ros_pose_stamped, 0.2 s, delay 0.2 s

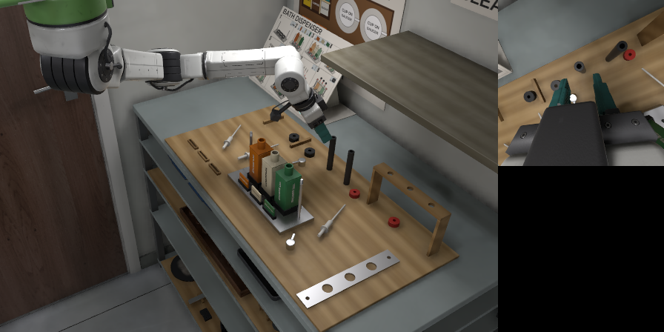R 948 -16 147, 48 -13 -87, -26 -97 0, 40. Base. Camera 154 -934 950, 41 68 -61, 86 -51 0
pose: {position: {x: 0.9476, y: -0.0157, z: 0.1465}, orientation: {x: 0.958, y: -0.125, z: 0.255, w: 0.032}}
gripper: {position: 0.0399}
base: {forward: 0.0000, left: 0.0000, turn_left: 0.000}

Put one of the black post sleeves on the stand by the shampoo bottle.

pose: {position: {x: 0.9495, y: -0.0167, z: 0.1421}, orientation: {x: 0.958, y: -0.125, z: 0.257, w: 0.032}}
base: {forward: 0.0001, left: 0.0000, turn_left: 0.000}
